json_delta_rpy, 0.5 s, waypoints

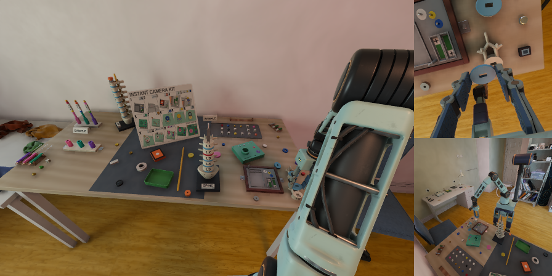R 419 -275 98, -1 1 -100, -8 -100 -1, 46. Base. Camera 6 133 703, 77 -2 -63, -2 -100 0

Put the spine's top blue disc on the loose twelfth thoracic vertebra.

{"arm": {"position": {"x": -5.0, "y": -23.1, "z": -47.3}, "rotation": {"roll": -0.4, "pitch": -0.1, "yaw": 0.0}, "grip": 0.28}}
